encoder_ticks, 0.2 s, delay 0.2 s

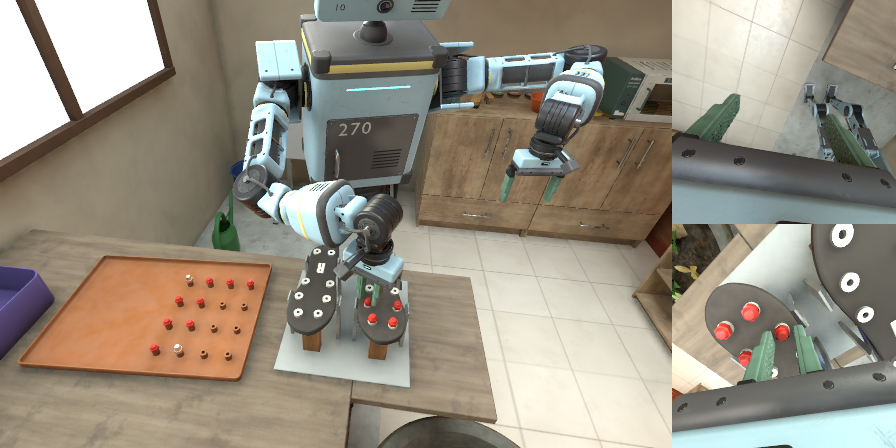R joints 77 17 -57 75 58 -106 91, 546 -127 163, -1 -2 -100, -70 -71 2, 25. L joints 130 68 -118 122 97 -83 40, 377 331 249, 0 1 -100, -20 -98 0, 100. Torso joints 495. Base. Camera 1040 -307 768, -77 17 -62, 20 98 1
2922,2240,1398,2903,2712,841,3088,25,3533,2817,702,3437,3153,1107,2501,100,495,0,0,2048

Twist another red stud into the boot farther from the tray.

2992,2384,1287,3047,2863,878,3013,25,3531,2816,701,3436,3153,1108,2500,100,495,0,0,2048
